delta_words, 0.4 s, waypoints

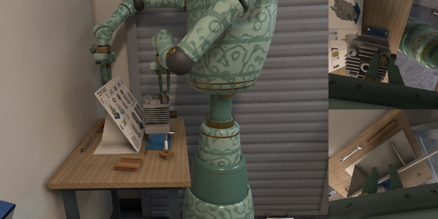R -291 214 1218, 0 100 0, 38 0 92, 24. L -10 253 1066, -1 100 0, 100 1 -6, 20. Base. Camera 485, -1 31 95, 100 4 0

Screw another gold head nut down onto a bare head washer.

L down 1 ccw 52 B500500500
